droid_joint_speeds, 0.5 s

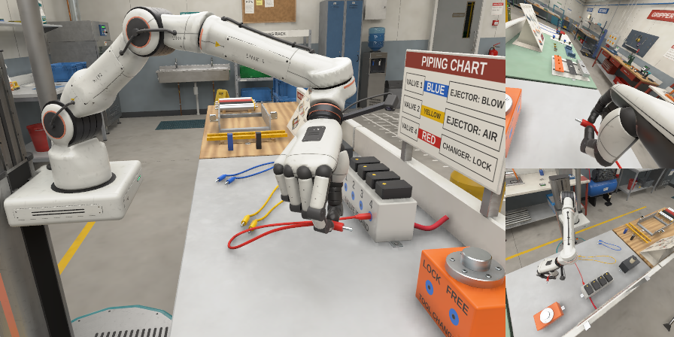R joints 26 47 63 -74 90 90, 632 -473 142, 6 -20 -98, -58 -80 13, 0, tips 25 52 153, 26 80 156, 9 64 89, -14 61 79, -31 59 72. Torso joints 533. Base. Camera 462 -1025 460, 7 94 -34, 100 -9 -3

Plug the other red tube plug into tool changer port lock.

[0.11, 0.08, 0.19, -0.08, -0.89, 0.16, 1.00, 0.000, 0.000, 0.000, 0.000, 0.000, 0.000, 0.000, 0.000, 0.000, 0.000, 0.000, 0.000, 0.000, 0.000, 0.000, 0.000, 0.000, 0.000, 0.000]
